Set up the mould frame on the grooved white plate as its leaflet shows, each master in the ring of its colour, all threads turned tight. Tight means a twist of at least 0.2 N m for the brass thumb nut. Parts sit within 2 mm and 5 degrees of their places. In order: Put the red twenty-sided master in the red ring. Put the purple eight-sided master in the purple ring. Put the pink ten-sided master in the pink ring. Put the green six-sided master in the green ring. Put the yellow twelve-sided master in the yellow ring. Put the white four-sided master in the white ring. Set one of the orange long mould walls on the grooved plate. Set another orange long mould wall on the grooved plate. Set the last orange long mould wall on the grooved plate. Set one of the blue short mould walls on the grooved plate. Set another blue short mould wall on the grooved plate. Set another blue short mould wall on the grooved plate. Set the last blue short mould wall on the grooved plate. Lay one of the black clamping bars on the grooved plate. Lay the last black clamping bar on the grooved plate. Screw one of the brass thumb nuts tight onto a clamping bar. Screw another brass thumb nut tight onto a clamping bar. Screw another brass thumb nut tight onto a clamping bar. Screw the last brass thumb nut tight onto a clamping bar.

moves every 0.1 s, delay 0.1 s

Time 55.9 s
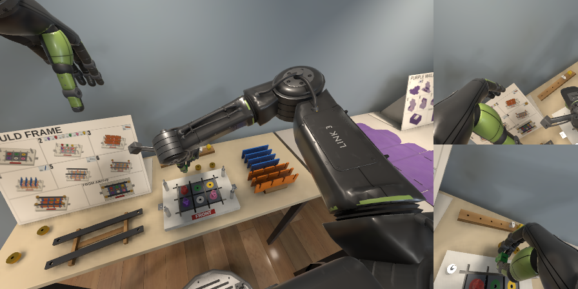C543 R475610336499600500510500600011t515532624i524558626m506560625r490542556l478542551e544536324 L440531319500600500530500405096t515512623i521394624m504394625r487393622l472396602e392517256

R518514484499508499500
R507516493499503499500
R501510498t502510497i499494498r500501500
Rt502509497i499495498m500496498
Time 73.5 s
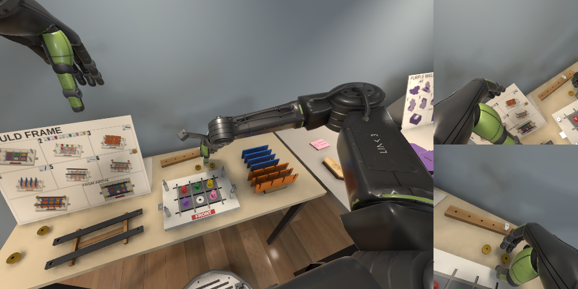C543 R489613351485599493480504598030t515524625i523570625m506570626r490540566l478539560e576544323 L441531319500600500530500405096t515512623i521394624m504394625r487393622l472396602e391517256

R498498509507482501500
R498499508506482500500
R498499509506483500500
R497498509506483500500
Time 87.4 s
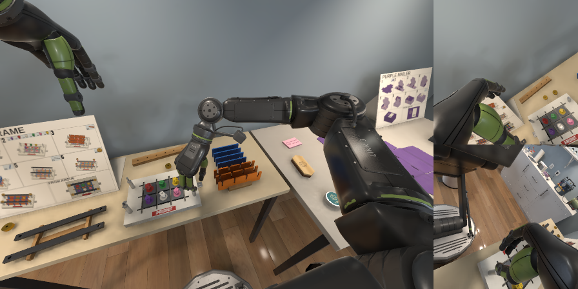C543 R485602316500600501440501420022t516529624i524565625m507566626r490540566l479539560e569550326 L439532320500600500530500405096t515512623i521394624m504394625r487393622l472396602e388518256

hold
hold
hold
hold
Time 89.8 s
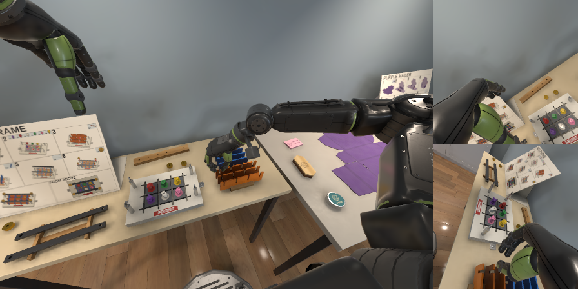C543 R504605333500600500401500515011t515534624i524561625m507560625r490540566l479539560e599544312 L440532320500600500530500405096t515512623i521394624m504394625r487393622l472396602e391518256

R510500509500519500500
R510500509500519500500
R510501509500519499500e505497496
R510501509500519499500e503496497
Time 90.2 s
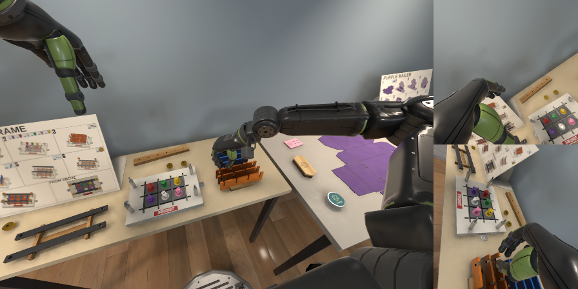C543 R508606337500600499409500542011t515534624i524561625m507560625r490540566l479539560e602544309 L440532320500600500530500405096t515512623i521394624m504394625r487393622l472396602e391518256

R510500509500519500500
R510500509500519500500
R510500509500518500500
R510500509501518500500
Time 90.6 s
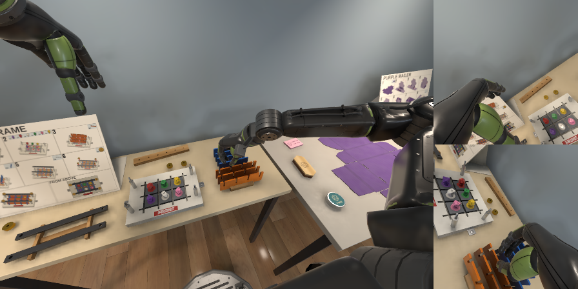C543 R513606342500600499425501566011t515534624i524561625m507560625r490540566l479539560e604544308 L440532320500600500530500405096t515512623i521394624m504394625r487393622l472396602e391518256

R510501509501519500500
R510501509500519500500
R510500508500519499500
R510501508500519499500e497498503
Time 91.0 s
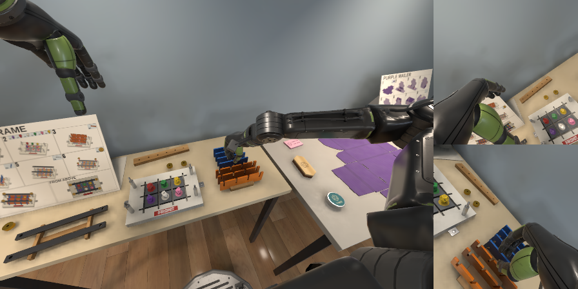C543 R518607346499600499447501585011t515534624i524561625m507560625r490540566l479539560e605545307 L440532320500600500530500405096t515512623i521394624m504394625r487393622l472396602e391518256

R509506508500517500500e495499504
R509512508500516500500e494502505
R506517504500510500500
R502517500
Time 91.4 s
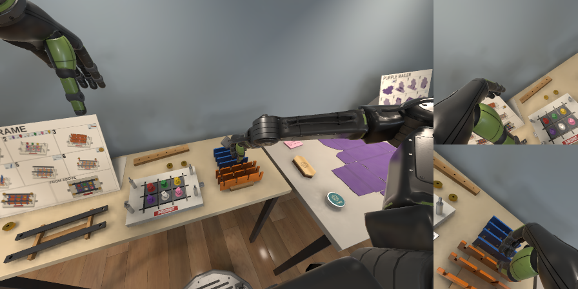C543 R522611350499600499470501595011t515534624i524561625m507560625r490540566l479539560e603545309 L440532320500600500530500405096t515512623i521394624m504394625r487393622l472396602e391518256

R500510499
hold
hold
hold
hold
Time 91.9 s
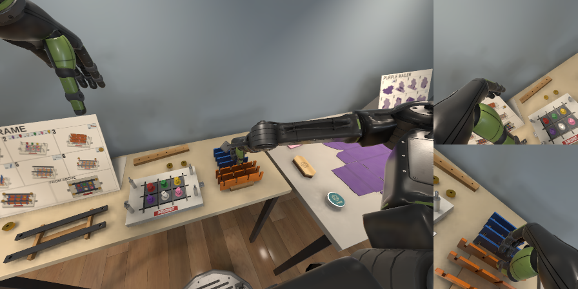C543 R522615350499600499471501596011t515534624i524561625m507560625r490540566l479539560e602547310 L440532320500600500530500405096t515512623i521394624m504394625r487393622l472396602e391518256

hold
hold
R499498499
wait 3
R501503498
R501508498500500499500
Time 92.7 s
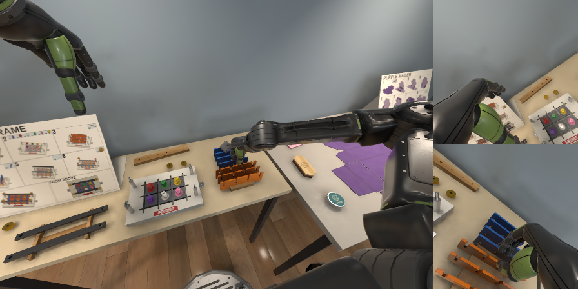C543 R522615350499600499471501596011t515534624i524561625m507560625r490540566l479539560e602547310 L440532320500600500530500405096t515512623i521394624m504394625r487393622l472396602e391518256

R501511498
R500511499
R499510499
R499507499
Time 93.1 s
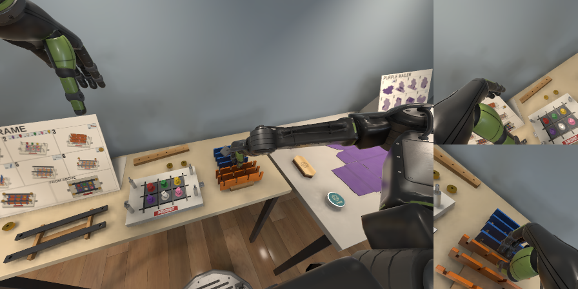C543 R522620350500600499471501596011t515534624i524561625m507560625r490540566l479539560e601549311 L440532320500600500530500405096t515512623i521394624m504394625r487393622l472396602e391518256

R500503498
hold
R500499499
hold
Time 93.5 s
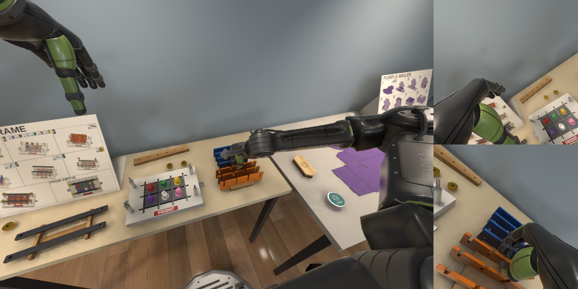C543 R522622350500600499471501596011t515534624i524561625m507560625r490540566l479539560e601550311 L440532320500600500530500405096t515512623i521394624m504394625r487393622l472396602e391518256

Rt500505500i500495500m500495500
hold
R500500499t500505500i500495500m500495500
Rt500505500i500495500m500495500
Rt500500499i500495500m499500500
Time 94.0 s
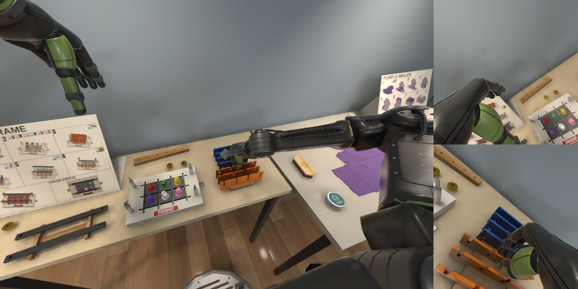C543 R522622350500600499471501596003t515537625i524556626m507556625r490540566l479539560e601550311 L440532320500600500530500405096t515512623i521394624m504394625r487393622l472396602e391518256

Rt500504498i499499499m500499499
Rt501509497i499498498m500497498r500500499l500500499
Rt501514496i499496498m500495498r500500497l501500497
Ri499495498m499495498
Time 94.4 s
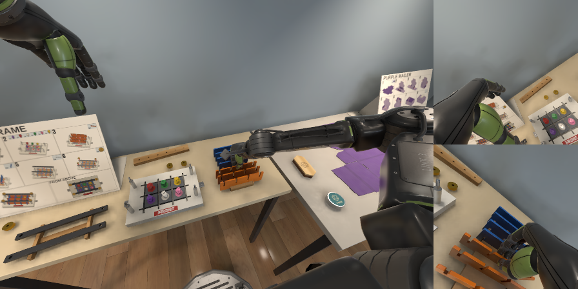C543 R522622350500600499471501596002t515538624i524555625m507555625r490540566l478539559e601550311 L440532320500600500530500405096t515512623i521394624m504394625r487393622l472396602e391518256

Rt501511496r500500497l501501497
Ri498494498m499494497r500500497l501501497
R500495499
R500490499r500500497l500500498
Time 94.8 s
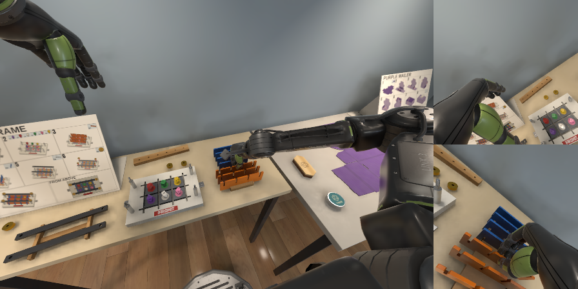C543 R522622350500600499471501596001t515539624i524555625m506555625r490540561l479540555e601550311 L440532320500600500530500405096t515512623i521394624m504394625r487393622l472396602e391518256

R499480499
R496472499r500501497l500500498e499487499
R485466497e489481505
R472465495e478479512
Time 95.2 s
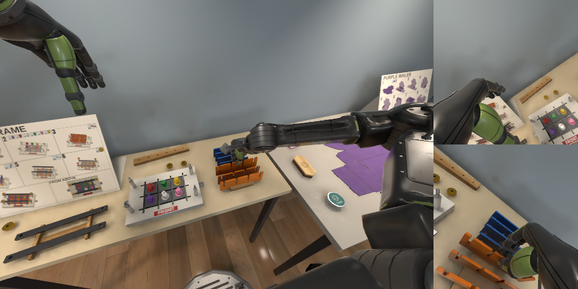C543 R521615350500600499471501596001t515539624i523555626m506555625r490540558l479540553e602547310 L440532319500600500530500405096t515512623i521394624m504394625r487393622l472396602e391518256

R460474493500500499500r499501499l500501499e463483520
R452484492e454486523
R448490491500500499500e448488522
R448491491501500499500r500502499l500501499e446490518
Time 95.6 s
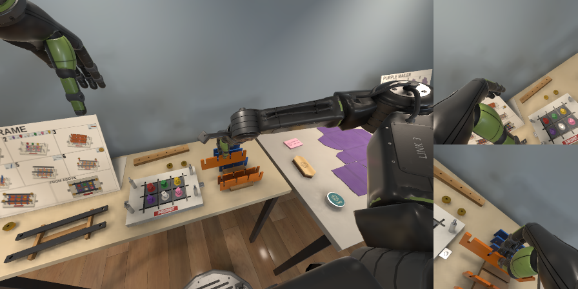C543 R505604347501600499471501596001t515539624i523555626m506555625r490541557l478541552e587539318 L440533320500600500530500405096t515512623i521394624m504394625r487393622l472396602e391518256

R449491490501500499500e446492514
R449491490e447494510
R449491491501500499500e446495506
R449492491e447496502
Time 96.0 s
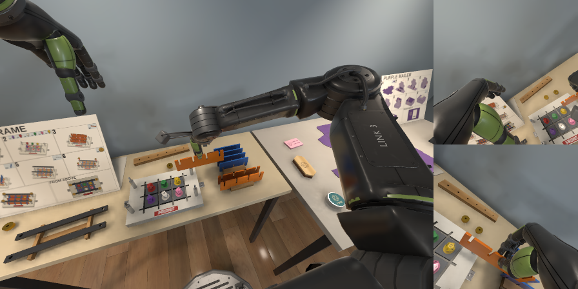C543 R483600343503600499471501596001t515539624i523555626m506555625r490543556l478542551e564535324 L440532319500600500530500405096t515512623i521394624m504394625r487393622l472396602e391518256

R449491491e448497498
R450492491501500500500e449500495
R454503491501500499500e451505493
R460516492
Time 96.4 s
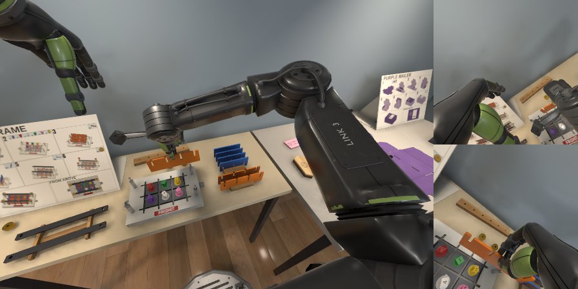C543 R460597340504600500471501596001t515539624i523555626m506555625r490543556l478542551e541534323 L441532319500600500530500405096t515512623i521394624m504394625r487393622l472396602e391518256

R476530495
R491538498
R500532500
R502520500
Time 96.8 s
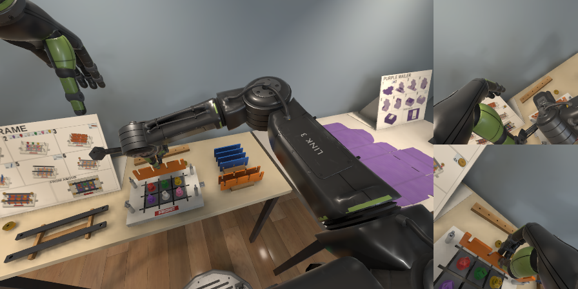C543 R448609338505600500471501596001t515539624i523555626m506555625r490543556l478542551e528542322 L441533319500600500530500405096t515512623i521394624m504394625r487393622l472396602e392518256

R502509499
R501502499
hold
hold
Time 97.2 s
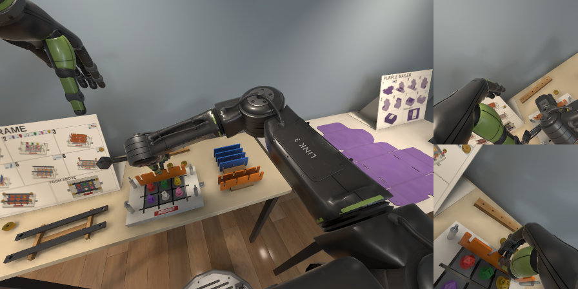C543 R448615338505600501471501596001t515539624i523555626m506555625r490543556l478542551e527545322 L441532319500600500530500405096t515512623i521394624m504394625r487393622l472396602e391518256

hold
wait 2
R503499500
hold
hold
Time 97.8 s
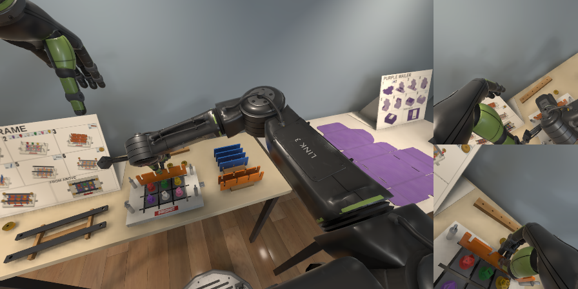C543 R449615338505600501471501596001t515539624i523555626m506555625r490543556l478542551e527545323 L441532319500600500530500405096t515512623i521394624m504394625r487393622l472396602e391518256

hold
R501499499501499501500t501510497
R500500499502498502500e501498500
R501501499502498501500
R501501499
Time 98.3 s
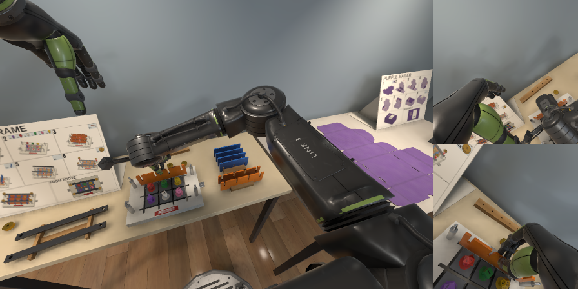C543 R448616338503600502470499595001t515539624i523555626m506555625r490543556l478542551e528545323 L441532319500600500530500405096t515512623i521394624m504394625r487393622l472396602e391518256

hold
R501501500
R501502500
R501502499
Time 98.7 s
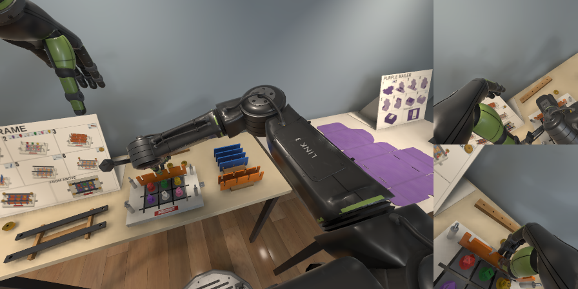C543 R448616338503600503469498595001t515539624i523555626m506555625r490543556l478542551e528545323 L441532319500600500530500405096t515512623i521394624m504394625r487393622l472396602e391518256

R501501499
R501501499
hold
hold
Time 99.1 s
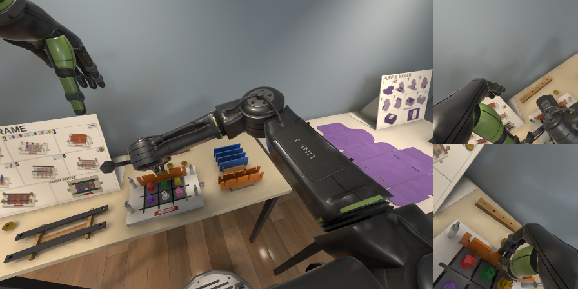C543 R448618338504600503469498595001t515539624i523555626m506555625r490543556l478542551e527546323 L441532319500600500530500405096t515512623i521394624m504394625r487393622l472396602e391518256

hold
R500500500499500500500
R499500500
R499500499499500500500
hold
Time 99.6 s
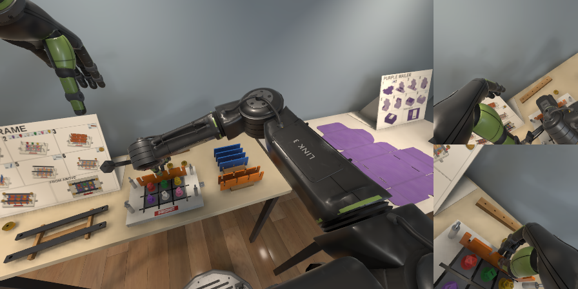C543 R448618338504600502469499595001t515539624i523555626m506555625r490543556l478542551e527547323 L441532319500600500530500405096t515512623i521394624m504394625r487393622l472396602e391518256

R502500499500500501500
R503501500499500503500
R504503500499500504500
R503503500499500503500
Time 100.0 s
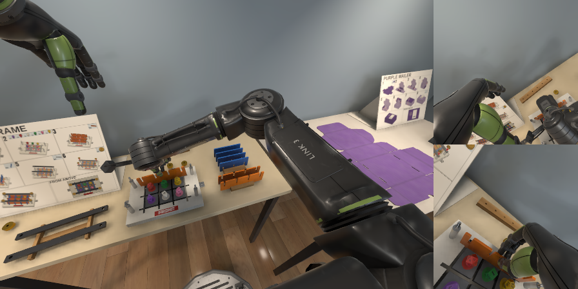C543 R448619338502600501469500595001t515539624i523555626m506555625r490543556l478542551e528547323 L441532319500600500530500405096t515512623i521394624m504394625r487393622l472396602e391518256

R502502500
R502502500500500501500
R502502499
R502502499
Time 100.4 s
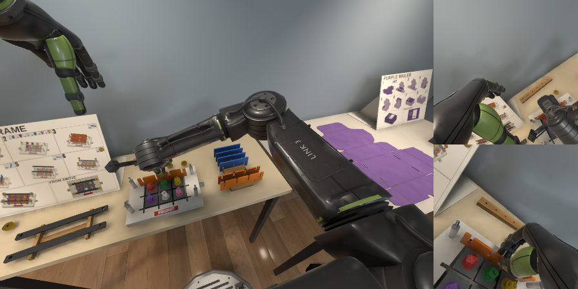C543 R448620338499600500469500595001t515539624i523555626m506555625r490543556l478542551e530549324 L441532319500600500530500405096t515512623i521394624m504394625r487393622l472396602e391518256

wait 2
Rt500507498i499495498m500496498
Rt500502499i500498499m500499499
Rt500499500i500501500m500501500
Rt500497500i500504500m500503500
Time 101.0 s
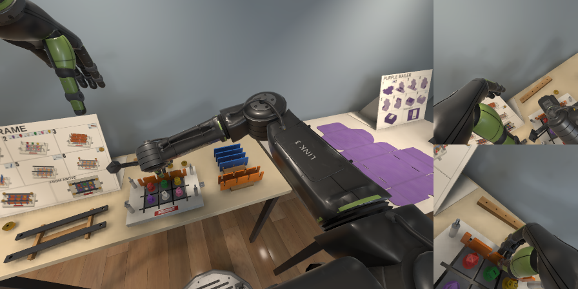C543 R448621338499600500469500595002t515538624i524555625m506555625r490543556l478542551e530549324 L441532319500600500530500405096t515512623i521394624m504394625r487393622l472396602e391518256

Rt500496500i500505500m500505500
Ri500504500
Rr500498503l500499503
Rr500497504
